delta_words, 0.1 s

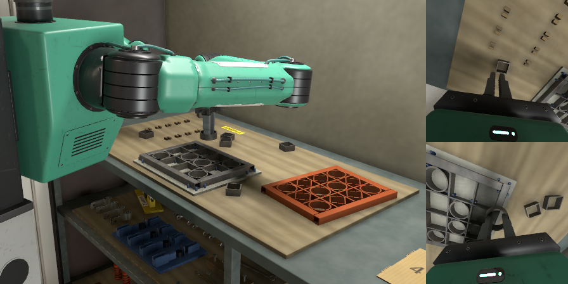R -9 476 1461, 0 100 0, 36 0 93, 24. L -242 458 1644, 0 100 1, 81 0 -59, 9. Base. Camera 1422, 0 33 94, 100 -1 0

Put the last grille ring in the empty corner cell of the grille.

R left 34 down 10 near 3 tipaway 0 open 3 L right 0 tipaway 0 open 1 B500500500
